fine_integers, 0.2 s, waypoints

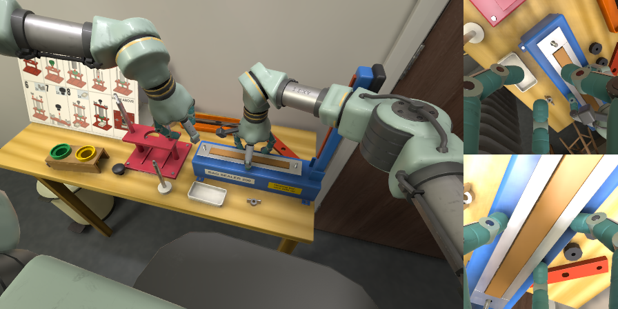R 534 98 951, 0 0 -100, 100 6 0, 69, tips 0 -45 147, 36 20 146, -36 20 147. L 458 254 1072, 24 -8 -97, 97 -3 25, 42, tips 0 32 146, 24 -14 147, -24 -14 146. Base. Head 17 50. Camera 101 26 1476, 61 19 -77, 29 -96 0
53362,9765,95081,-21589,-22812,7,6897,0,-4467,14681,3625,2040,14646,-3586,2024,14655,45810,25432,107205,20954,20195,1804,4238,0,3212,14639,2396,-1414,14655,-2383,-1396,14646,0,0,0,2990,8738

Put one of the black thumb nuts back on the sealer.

53354,9755,95126,-21592,-22812,12,7497,0,-4795,14688,3988,2173,14652,-3958,2153,14671,45800,25430,107209,20953,20194,1806,4153,0,3167,14561,2344,-1334,14618,-2340,-1322,14609,2,2,-1,2969,8734
